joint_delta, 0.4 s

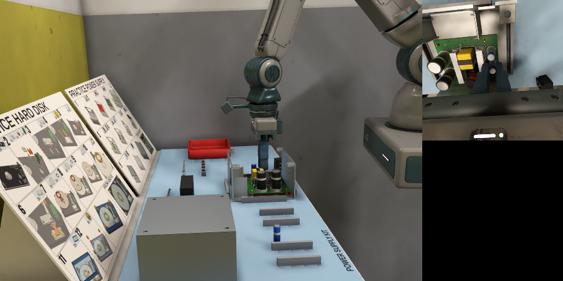R joints 1 34 18 126 -25 23 26, 448 95 62, 0 0 -100, 17 -98 0, 10. Torso joints 546. Base. Camera 422 1097 369, 15 -96 -24, -99 -14 -3

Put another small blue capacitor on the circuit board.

R496501497499499504502515 B500500500
